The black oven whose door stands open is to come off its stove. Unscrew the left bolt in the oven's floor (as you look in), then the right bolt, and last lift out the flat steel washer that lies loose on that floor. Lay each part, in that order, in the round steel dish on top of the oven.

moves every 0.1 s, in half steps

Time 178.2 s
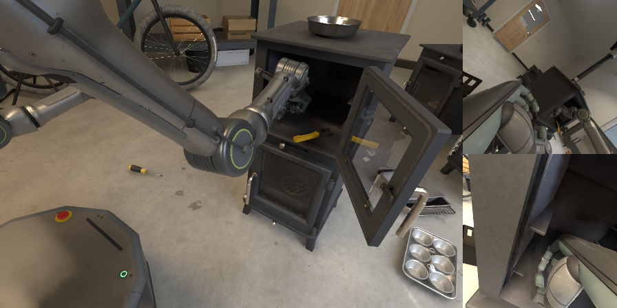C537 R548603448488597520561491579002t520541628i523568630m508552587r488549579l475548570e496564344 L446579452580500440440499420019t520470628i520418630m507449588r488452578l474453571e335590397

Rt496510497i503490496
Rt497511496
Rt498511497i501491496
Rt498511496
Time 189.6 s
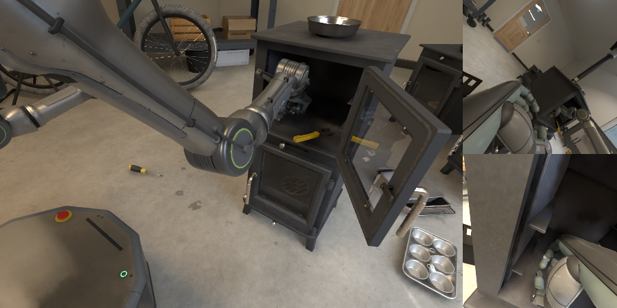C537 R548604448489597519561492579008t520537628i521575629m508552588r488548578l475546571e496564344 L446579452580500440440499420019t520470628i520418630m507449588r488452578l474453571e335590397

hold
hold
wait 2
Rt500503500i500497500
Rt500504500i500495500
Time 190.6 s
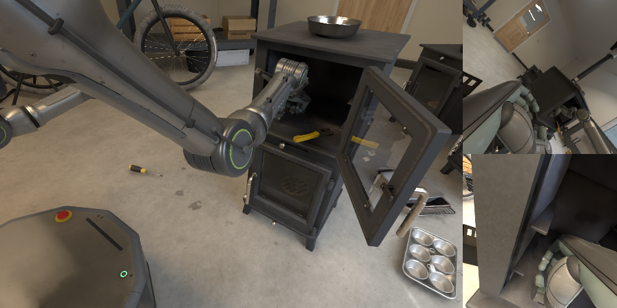C537 R548604448489597519561491579001t520541628i522568630m508551588r488548578l475546571e496564344 L446579452580500440440499420019t520470628i520418630m507449588r488452578l474453571e335590397

Rt500499500i500499500
Rt500503499i500498498r500500499
Rt501506498i501496497m500500497r500500497l501501497
Rt501505498i501497498m500500496r500500496
Rt501505498i501495498l501501497
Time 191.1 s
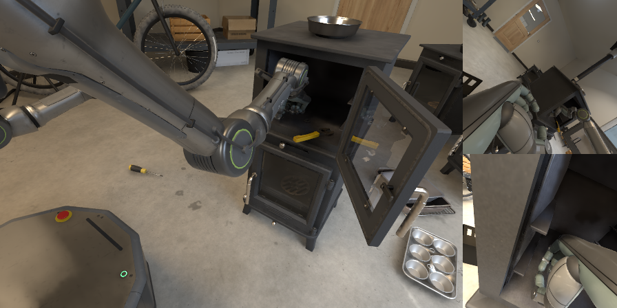C537 R548604448489597519561491579001t521541628i522567630m508552585r488548576l475547568e496564344 L446579452580500440440499420019t520470628i520418630m507449588r488452578l474453571e335590397

Rm500500496r500500497l501500497
Rm500500496r500500497
Rm500500496r500500497l500500497
Rm500500496r500501497l500500497
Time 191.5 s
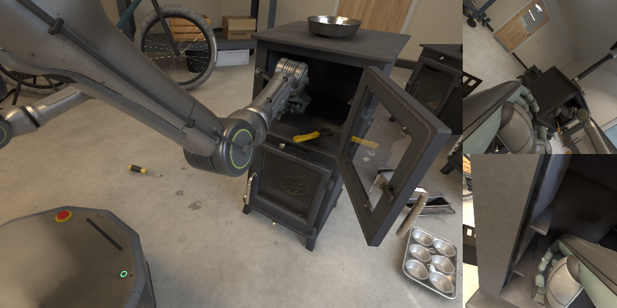C537 R548604448489597519561491579001t521541628i522567630m508552580r489548572l475547565e496564344 L446579452580500440440499420019t520470628i520418630m507449588r488452578l474453571e335590397

Rm500500496r500501497
Rr500501497l500501497
Ri501494497m500501497r499501497
Rt500505498
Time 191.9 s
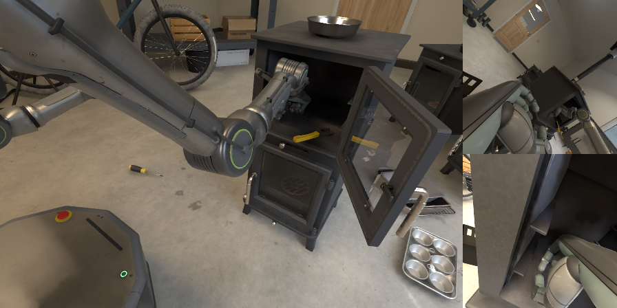C537 R548604448489597519561491579001t521541628i522567630m508552576r488549568l475548561e496564344 L446579452580500440440499420019t520470628i520418630m507449588r488452578l474453571e335590397

Rm500502498r499502499l500501499
Rr500502499
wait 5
Rt501503498i501497498m500500501r500500501l500500501
Rt500497500i500504500m500500503r500499502l500499502
Rt500496500i500505500r500499503l500499503
Rm500499503r500499503
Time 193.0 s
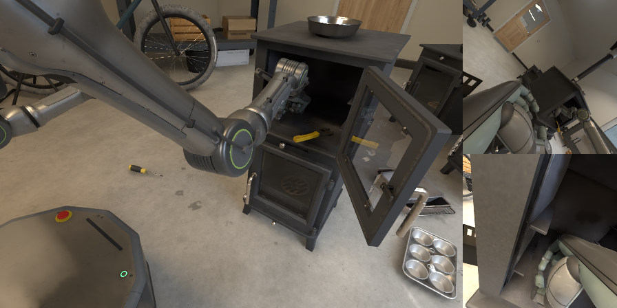C537 R548604448489597519561492579005t521539628i522570630m508554577r488550569l474548563e496564344 L446579452580500440440499420019t520470628i520418630m507449588r488452578l474453571e335590397

Rt501498500i499502500m500499503l501500502
Rr500500502
Rt501500500i499499500m500500502r500500502l501500502
Rt501503499i501496499
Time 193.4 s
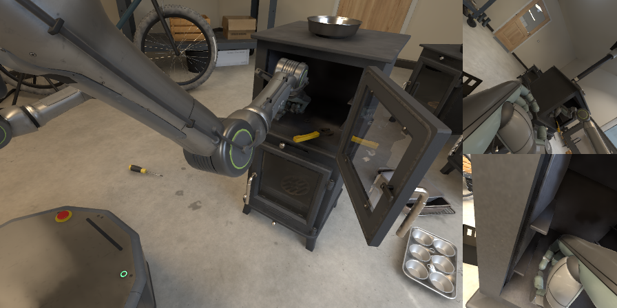C537 R548604448489597519561491579007t522537628i521572630m508553580r488549572l475548565e496564344 L446579452580500440440499420019t520470628i520418630m507449588r488452578l474453571e335590397

Rt500508498i501491498m500500501r500500501
Rt501511497i502489497m500500501r500500501
Rt498509498i501491497
Rl500500501
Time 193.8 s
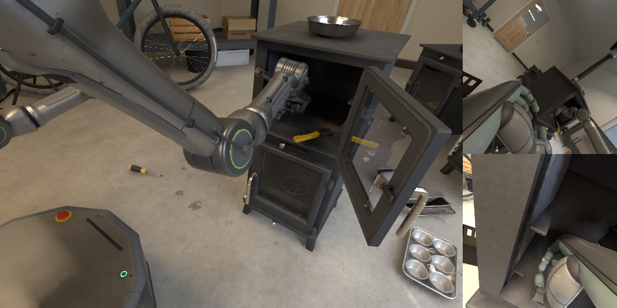C537 R548603448489597519561491579001t521541628i522567630m508553581r488549573l475548566e496564344 L446579452580500440440499420019t520470628i520418630m507449588r488452578l474453571e335590397

Rt498509497i502491496m500500501
Rt498509496i503491495
Rt497510496
Rt497511496i503491495r500500501
Rt497511496i502490495
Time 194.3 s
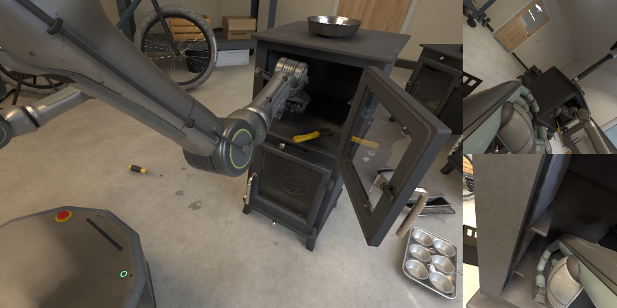C537 R548603448489597519561491579000t519542628i525566630m508553582r488549574l474548567e496564344 L446579452580500440440499420019t520470628i520418630m507449588r488452578l474453571e335590397

Ri501490496
Rt498511497
Rt494502500i501500500
Rt493499500i504505501
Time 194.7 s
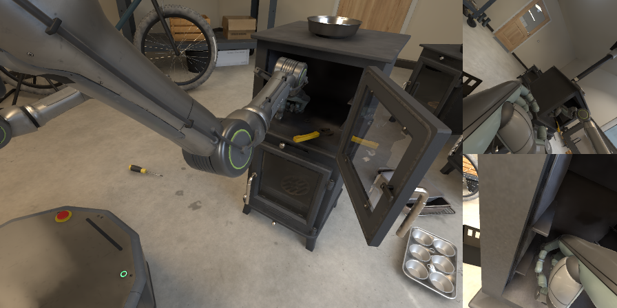C537 R547603448489597519561491579000t514543628i529561629m508553582r488549574l474548567e495565344 L446579452580500440440499420019t520470628i520418630m507449588r488452578l474453571e335590397

Rt494498500i504506501
Rt500496500i501506500
Rt506495500i495505500
Rt510495500i491505500m500500501
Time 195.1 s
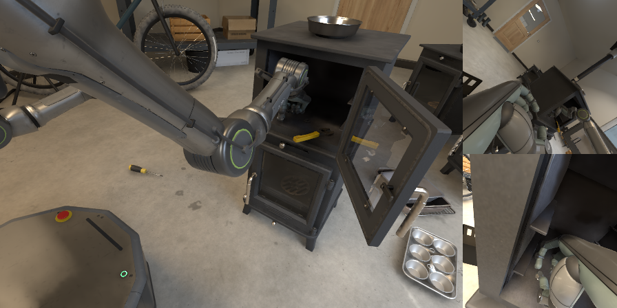C537 R548604448489597519561491579003t512540628i530569630m508553582r488549574l474548567e496564344 L446579452580500440440499420019t520470628i520418630m507449588r488452578l474453571e335590397

Rt510497500i491503500
Rt506501499i495499499
Rt503506498i499493498
Rt501511497i501489497
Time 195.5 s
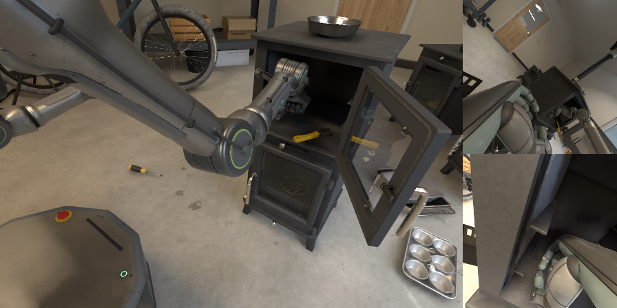C537 R548604448489597519561491579004t521539627i522569629m508553582r488549574l474548567e496564344 L446579452580500440440499420019t520470628i520418630m507449588r488452578l474453571e335590397

Rt499510498i502490497
hold
Rt498509497i502491496
Rt498510496
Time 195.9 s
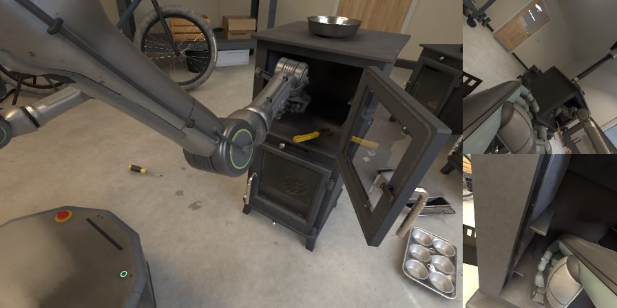C537 R548603448489597519561491579001t521541628i523568631m508553583r488549574l474548567e496564344 L446579452580500440440499420019t520470628i520418630m507449588r488452578l474453571e335590397

Rt497510496i502490495
Rt497511496
R501502498i502490495
Rt497512496
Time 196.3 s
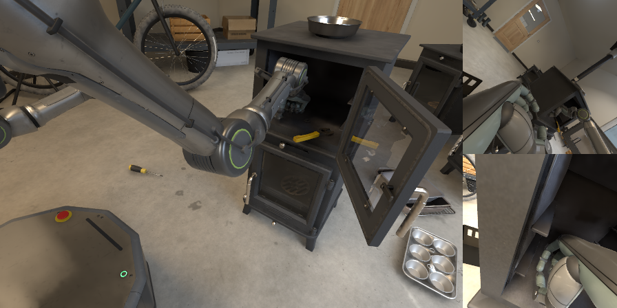C537 R547603448489597519561491579000t518542628i526565631m508553583r488549574l474548567e495564344 L446579452580500440440499420019t520470628i520418630m507449588r488452578l474453571e335590397

hold
Rt495503499i503499499
Rt495500500i505502500
Rt494498500i505504500
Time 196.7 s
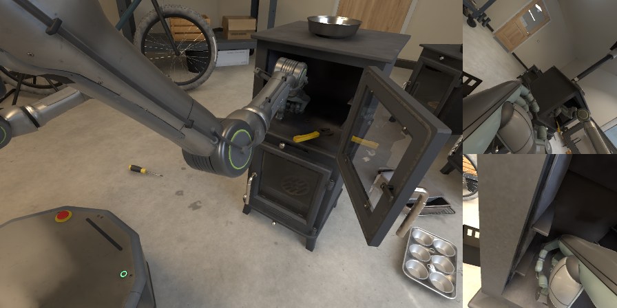C537 R547603448489597519561491579000t512543628i530564630m508553583r488549574l474548567e495565344 L446579452580500440440499420019t520470628i520418630m507449588r488452578l474453571e335590397

Rt497497500i502505500
Rt503496500i497505500
Rt509495500i492505500
Rt511496500i490503500
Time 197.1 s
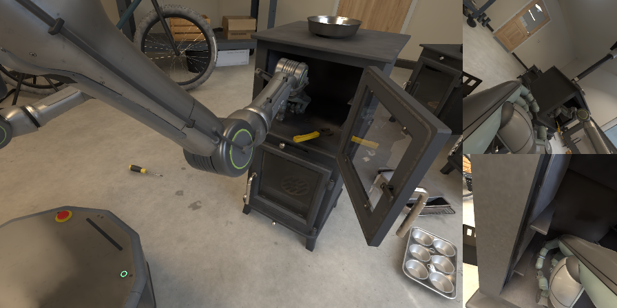C537 R548604448489597519561492579005t514539628i528570630m508553583r488549574l474548567e496564344 L446579452580500440440499420019t520470628i520418630m507449588r488452578l474453571e335590397

Rt508499500i493500500
Rt504504499i498495498
Rt502509498i501491497
Rt501511497i502489497
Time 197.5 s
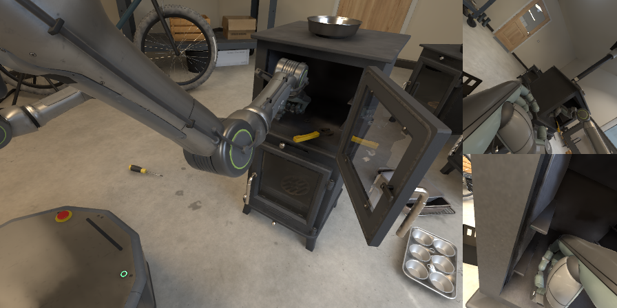C537 R548604448489597519561491579002t522541627i522568629m508553583r488549574l474548567e496564344 L446579452580500440440499420019t520470628i520418630m507449588r488452578l474453571e335590397

Rt498509498
Ri501491497
Rt498509496
Rt498509496i502491496
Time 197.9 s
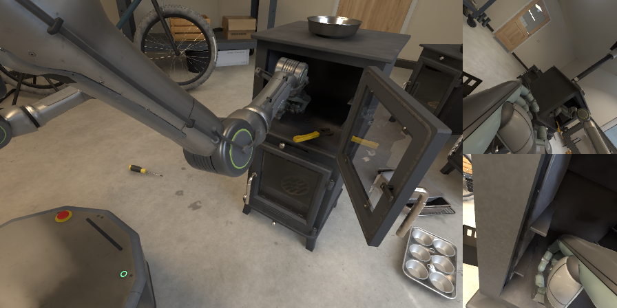C537 R548603448489597519561491579001t520541628i522567630m508553583r488549574l474548567e496564344 L446579452580500440440499420019t520470628i520418630m507449588r488452578l474453571e335590397

Rt497510495i503491495
Rt497511496
Ri501491495
Rt498511496i500490495
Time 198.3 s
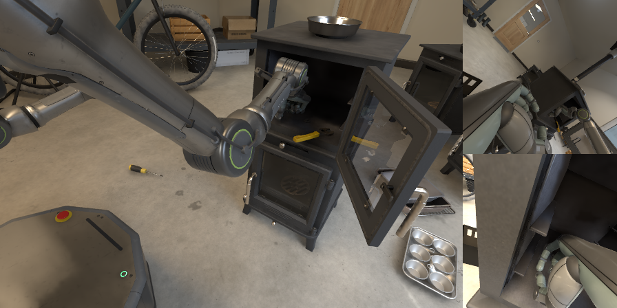C537 R548603448489597519561491579000t517542628i526566630m508553583r488549574l474548567e496564344 L446579452580500440440499420019t520470628i520418630m507449588r488452578l474453571e335590397

Rt499511496
Rt494502500i503499500
Rt493499499i505502499
Ri504503499
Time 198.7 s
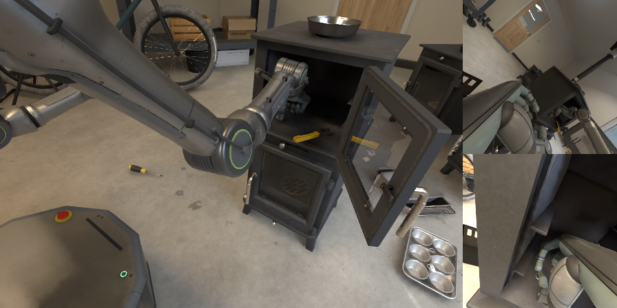C537 R548604448489597519561491579000t511543628i530564630m508553583r488549574l474548567e495565344 L446579452580500440440499420019t520470628i520418630m507449588r488452578l474453571e335590397

Rt501496500i500505500
Rt507495500i494505500
Rt510495500i490504500
Rt509497500i491502500
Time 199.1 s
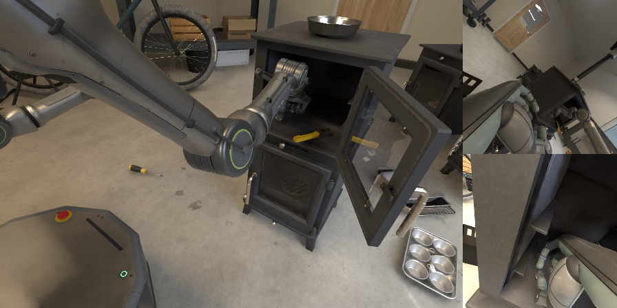C537 R548604448489597519561492579006t516538627i526571630m508553583r488549574l474548567e496564344 L446579452580500440440499420019t520470628i520418630m507449588r488452578l474453571e335590397

Rt505502500i495498500
Rt503507499i500493498
Rt502511498i502489497
Rt499509497i502490496
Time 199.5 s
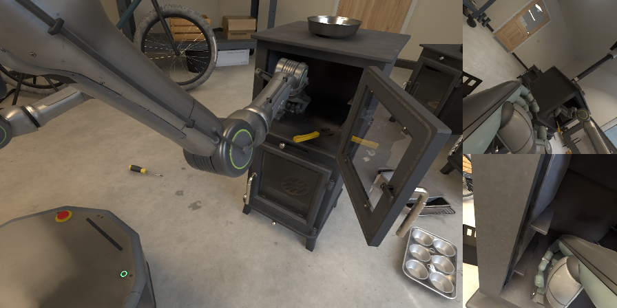C537 R548604448489597519561491579002t522541628i522568630m508553583r488549574l474548567e496564344 L446579452580500440440499420019t520470628i520418630m507449588r488452578l474453571e335590397

hold
Rt498509496
Rt497510496i502490495
Ri503490495
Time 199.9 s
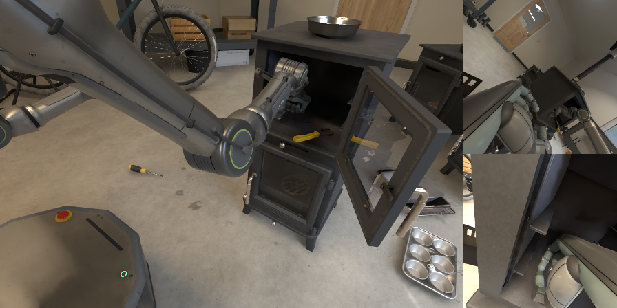C537 R548603448489597519561491579001t520541628i523568631m508553583r488549574l474548567e496564344 L446579452580500440440499420019t520470628i520418630m507449588r488452578l474453571e335590397

Rt497511496
Rt497511496i502489495
Rt499512496
Rt499512497i500491496
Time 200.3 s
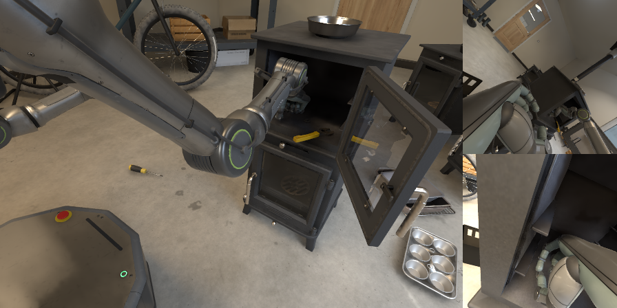C537 R547603448489597519561491579000t515542628i528564630m508553583r488549574l474548567e495565344 L446579452580500440440499420019t520470628i520418630m507449588r488452578l474453571e335590397

Rt496503500i503499500
Rt494500500i504502500
Rt494498500i504504500
Rt498496500i501505500
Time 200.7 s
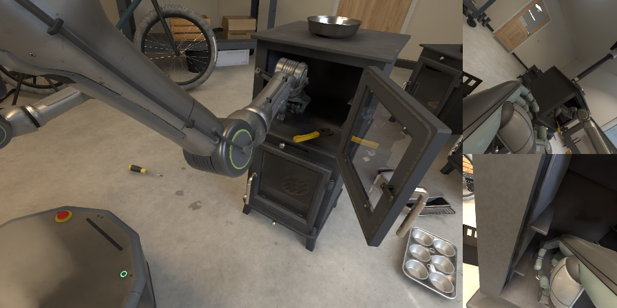C537 R548604448489597519561491579000t510543628i532566630m508553583r488549574l474548567e495565344 L446579452580500440440499420019t520470628i520418630m507449588r488452578l474453571e335590397

Rt504495500i496505500
Rt509495500i491505500
Rt511496501i491503500
Rt507500500i494500499
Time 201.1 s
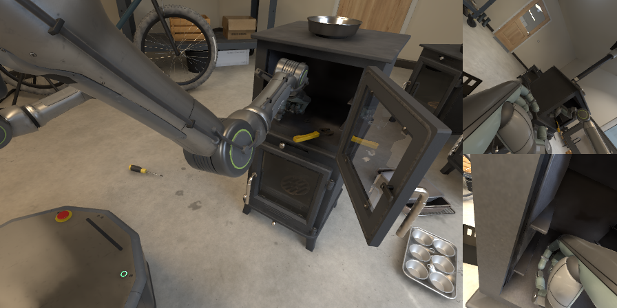C537 R548604448489597519561492579007t520537628i523571630m508553583r488549574l474548567e496564344 L446579452580500440440499420019t520470628i520418630m507449588r488452578l474453571e335590397

Rt504505498i499494498
Rt502510497i501490497
Rt501511497i501489497
Rt498509498i501491497
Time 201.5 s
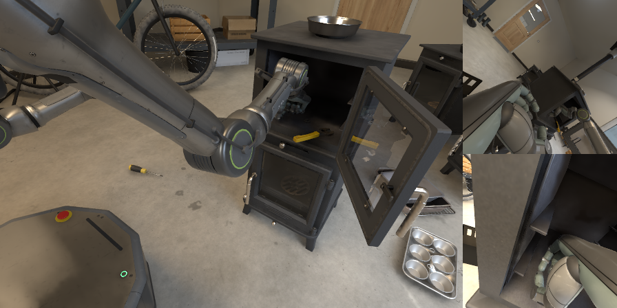C537 R548603448489597519561491579001t521541628i522567630m508553583r488549574l474548567e496564344 L446579452580500440440499420019t520470628i520418630m507449588r488452578l474453571e335590397

hold
Rt498509496i503491496
Rt498510496
Rt498510496i503491495
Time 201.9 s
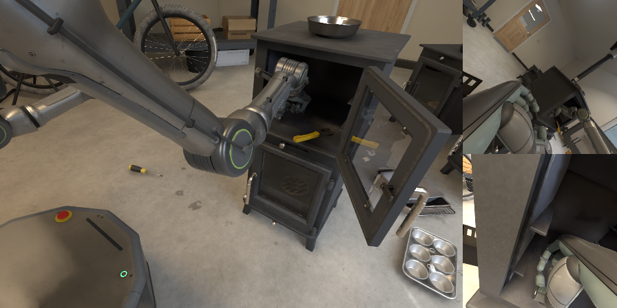C537 R548603448489597519561491579000t519542628i525566630m508553583r488549574l474548567e496564344 L446579452580500440440499420019t520470628i520418630m507449588r488452578l474453571e335590397

Rt497511496i501491495
Ri501490495
Rt498511496i500490496
Rt499511496
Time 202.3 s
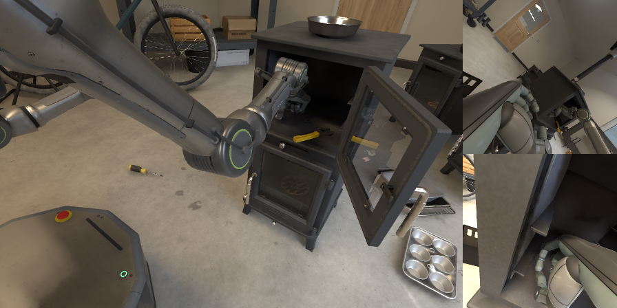C537 R548603448489597519561491579000t515542628i529564630m508553583r488549574l474548567e495564344 L446579452580500440440499420019t520470628i520418630m507449588r488452578l474453571e335590397

Rt495501500i503501500
Rt494499499i504503499
Rt496498499i503505499
Rt501496500i498505500
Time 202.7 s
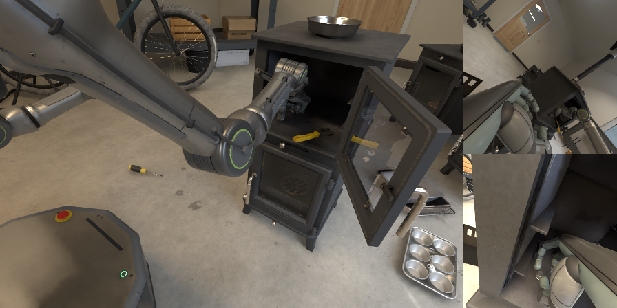C537 R548604448489597519561491579000t510542627i533567629m508553583r488549574l474548567e496564344 L446579452580500440440499420019t520470628i520418630m507449588r488452578l474453571e335590397

Rt507495500i493505500
Rt510495501i490504501
Rt509498500i493501500
Rt505503499i496497499
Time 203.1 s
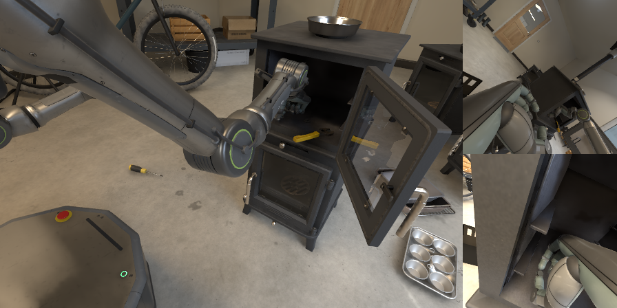C537 R548604448489597519561492579006t521538628i522571630m508553583r488549574l474548567e496564344 L446579452580500440440499420019t520470628i520418630m507449588r488452578l474453571e335590397

Rt502508498i500491497
Rt501511498i501489497
Rt499509498i502490497
hold
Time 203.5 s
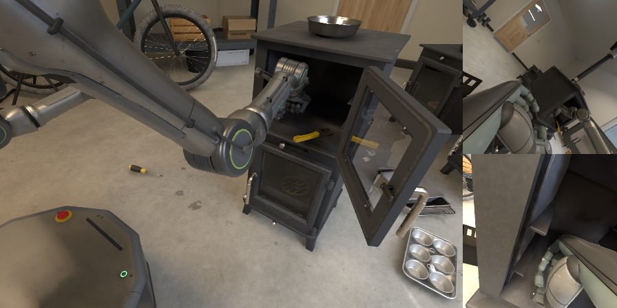C537 R548603448489597519561491579002t521541628i522568631m508553583r488549574l474548567e496564344 L446579452580500440440499420019t520470628i520418630m507449588r488452578l474453571e335590397

Rt498510496
Rt497510496i502490495
Rt497511496i503490495
Rt497511496
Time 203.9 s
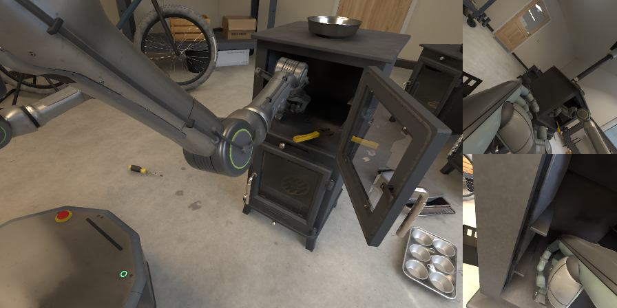C537 R548603448489597519561491579000t517542628i525566631m508553583r488549574l474548567e496564344 L446579452580500440440499420019t520470628i520418630m507449588r488452578l474453571e335590397

Rt499511496i502490495
Rt500511496
Ri499491495
Rt496502499i502499499
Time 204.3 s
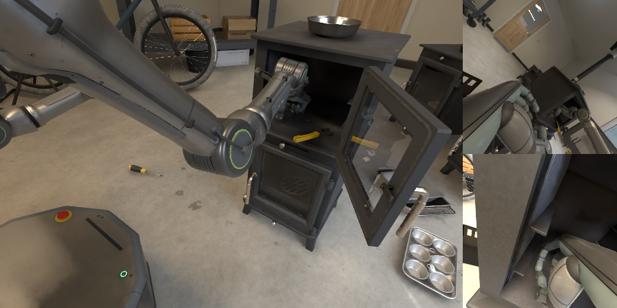C537 R548603448489597519561491579000t515543628i529564631m508553583r488549574l474548567e496564344 L446579452580500440440499420019t520470628i520418630m507449588r488452578l474453571e335590397

Rt494499499i504502499
Ri504503500
Rt499496500i500505500
Rt505495500i495505500
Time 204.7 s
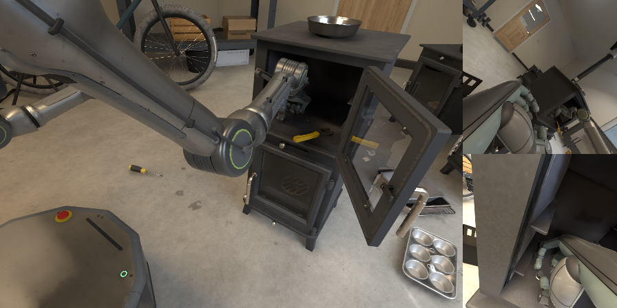C537 R548604448489597519561491579001t511541627i531568630m508553583r488549574l474548567e496564344 L446579452580500440440499420019t520470628i520418630m507449588r488452578l474453571e335590397

Rt510495501i491505500
Rt510497500i491503500
Rt506501500i494499500
Rt503506498i499493498
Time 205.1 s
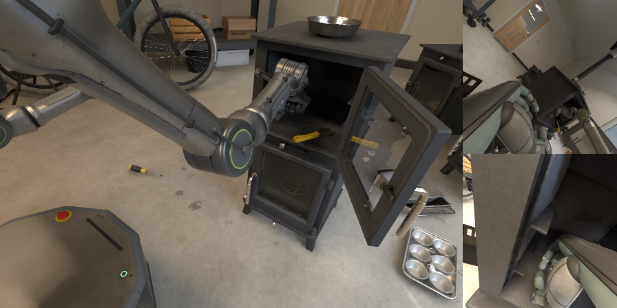C537 R548604448489597519561491579006t521538627i521571630m508553583r488549574l474548567e496564344 L446579452580500440440499420019t520470628i520418630m507449588r488452578l474453571e335590397

Rt501511497i501489497
Rt499510498i502489497
hold
Rt498509497
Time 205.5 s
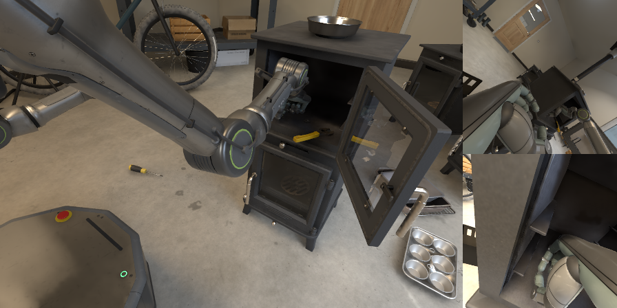C537 R548603448489597519561491579001t521541628i522568631m508553583r488549574l474548567e496564344 L446579452580500440440499420019t520470628i520418630m507449588r488452578l474453571e335590397

hold
Rt497510496i503490495
hold
Rt497511496i503490495
R501502498
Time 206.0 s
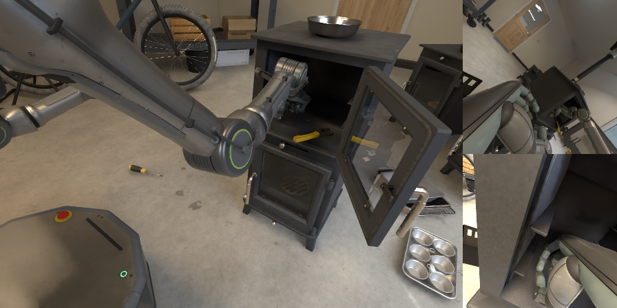C537 R548603448489597519561491579000t518542628i526565631m508553583r488549574l474548567e496564344 L446579452580500440440499420019t520470628i520418630m507449588r488452578l474453571e335590397

Rt498512496i500491495
Rt495503499i502499499
Rt494501500i503501500
Rt494499500i504503500
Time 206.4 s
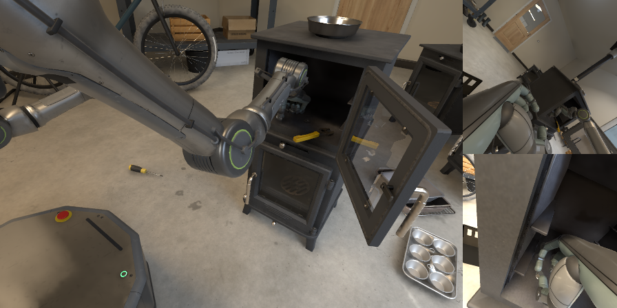C537 R548603448489597519561491579000t512543628i530564630m508553583r488549574l474548567e495565344 L446579452580500440440499420019t520470628i520418630m507449588r488452578l474453571e335590397

Rt498497500i502504500
Rt503495500i497505500
Rt508495500i492505500
Rt510496500i490504500
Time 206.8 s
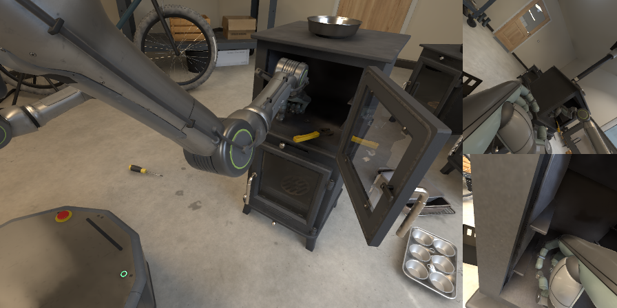C537 R548604448489597519561492579004t514539628i528570630m508553583r488549574l474548567e496564344 L446579452580500440440499420019t520470628i520418630m507449588r488452578l474453571e335590397

Rt508499500i493501500
Rt504504499i497496498
Rt502509498i501491497
Rt501511497i502489497
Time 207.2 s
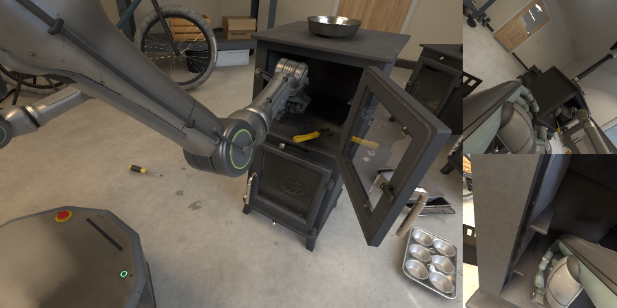C537 R548604448489597519561491579002t521540627i522569629m508553583r488549574l474548567e496564344 L446579452580500440440499420019t520470628i520418630m507449588r488452578l474453571e335590397

Rt499509497i502490497
hold
Rt498510496
Rt497510496i502490495
